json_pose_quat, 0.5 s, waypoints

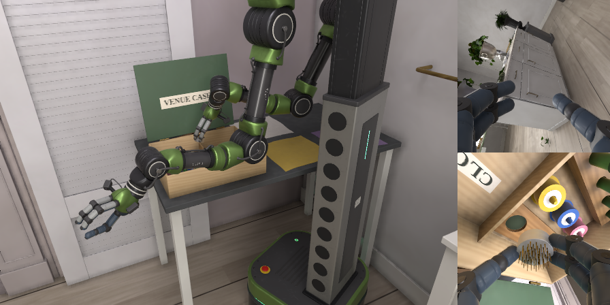R 418 239 121, 25 42 -87, -52 82 24, 33, tips 0 -25 145, 12 25 146, -12 24 146. L 193 843 145, 2 98 -22, 31 -21 -93, 44, tips 0 31 146, 12 -30 147, -12 -30 146. Base. Camera -565 1084 715, 62 -63 -46, -73 -68 -4
{"right": {"position": [0.418, 0.239, 0.121], "rotation": [0.181, -0.243, 0.937, 0.176], "gripper": 0.033, "thumb": [0.000, -0.025, 0.145], "index": [0.012, 0.025, 0.146], "middle": [-0.012, 0.024, 0.146]}, "left": {"position": [0.193, 0.843, 0.145], "rotation": [0.617, -0.771, -0.113, -0.106], "gripper": 0.044, "thumb": [0.000, 0.031, 0.146], "index": [0.012, -0.030, 0.147], "middle": [-0.012, -0.030, 0.146]}, "base": [0.000, 0.000, 0.000]}

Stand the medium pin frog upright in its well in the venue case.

{"right": {"position": [0.439, 0.262, 0.100], "rotation": [0.133, -0.269, 0.954, 0.021], "gripper": 0.018, "thumb": [0.000, -0.005, 0.139], "index": [0.012, 0.007, 0.141], "middle": [-0.012, 0.006, 0.141]}, "left": {"position": [0.192, 0.843, 0.145], "rotation": [0.617, -0.771, -0.113, -0.107], "thumb": [0.000, 0.031, 0.145], "index": [0.012, -0.031, 0.147], "middle": [-0.012, -0.031, 0.147]}, "base": [0.000, 0.000, 0.001]}
